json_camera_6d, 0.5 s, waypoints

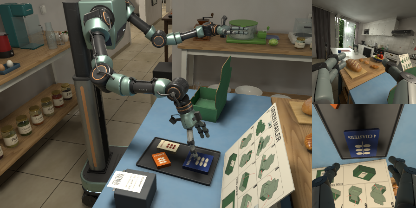R 168 152 1025, 39 87 29, 40 -45 80, 115, tips 0 -67 146, 12 65 146, -12 66 147. L 471 -405 1509, 61 28 -74, -79 24 -56, 85, tips 0 52 146, 12 -50 147, -12 -51 147. Base. Camera 734, -3 -88 -48
{"right": {"position": [0.168, 0.152, 1.025], "rotation": [-0.827, 0.198, 0.526, 0.400, -0.451, 0.798], "gripper": 0.115, "thumb": [0.000, -0.067, 0.146], "index": [0.012, 0.065, 0.146], "middle": [-0.012, 0.066, 0.147]}, "left": {"position": [0.471, -0.405, 1.509], "rotation": [-0.020, -0.931, -0.365, -0.793, 0.237, -0.561], "gripper": 0.085, "thumb": [0.000, 0.052, 0.146], "index": [0.012, -0.050, 0.147], "middle": [-0.012, -0.051, 0.147]}, "base": [0.000, 0.000, 0.000]}

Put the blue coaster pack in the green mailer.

{"right": {"position": [0.171, 0.218, 1.060], "rotation": [-0.831, 0.199, 0.520, 0.392, -0.453, 0.801], "gripper": 0.115, "thumb": [0.000, -0.067, 0.146], "index": [0.012, 0.065, 0.146], "middle": [-0.012, 0.065, 0.147]}, "left": {"position": [0.471, -0.404, 1.509], "rotation": [-0.020, -0.931, -0.365, -0.793, 0.236, -0.561], "gripper": 0.086, "thumb": [0.000, 0.052, 0.146], "index": [0.012, -0.051, 0.147], "middle": [-0.012, -0.051, 0.147]}, "base": [0.000, 0.000, 0.000]}
